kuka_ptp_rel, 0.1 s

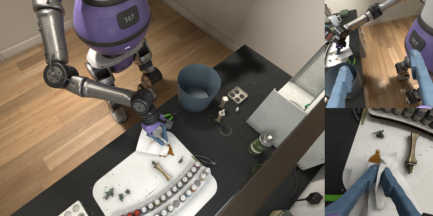R joints 55 28 -60 71 -141 63 37, 685 -231 72, 54 2 -84, 4 -100 0, 2. L joints 52 53 -19 111 -51 89 -31, 388 200 432, -14 -87 -46, -99 10 13, 100. Torso joints 238. Camera 899 -431 862, -37 33 -87, 65 76 1

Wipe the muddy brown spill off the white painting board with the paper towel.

R: GRIP(3.2)
